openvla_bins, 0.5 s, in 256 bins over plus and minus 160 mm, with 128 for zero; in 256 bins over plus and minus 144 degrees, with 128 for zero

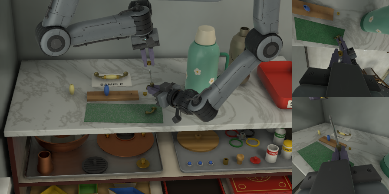R 24 -30 1844, -60 -24 76, 75 -48 44, 7. L 11 -129 1759, 14 78 61, 99 -15 -3, 15. Base. Camera 1043, 3 -85 -52

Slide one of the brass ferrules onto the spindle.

128 128 128 128 128 128 0 129 142 142 127 128 128 28 128 128 128
